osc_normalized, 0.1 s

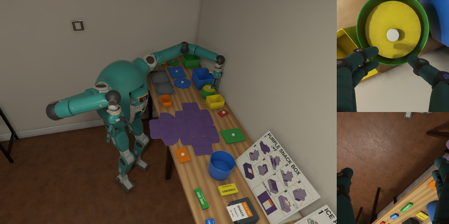R 297 -373 305, 1 0 -100, 0 100 0, 126, tips 0 -75 146, 12 74 147, -12 74 147. L 450 567 121, 0 0 -100, -30 95 0, 46, tips 0 32 145, 12 -31 147, -12 -31 146. Base. Camera 929 -924 1241, -37 62 -69, 83 56 5

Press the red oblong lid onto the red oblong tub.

[0.000, 0.000, 0.000, 0.000, 0.000, 0.000, -1.00, 0.000, 0.000, 0.000, 0.000, 0.000, 0.000, 0.000, 0.000, 0.000, 0.000, 0.000, 0.000, 0.000, 0.000, 0.000, 0.27, 0.000, 0.000, 0.000, 0.000, 0.000, 0.000, 0.000, 0.000, 0.000, 0.070, -0.079, -0.059]
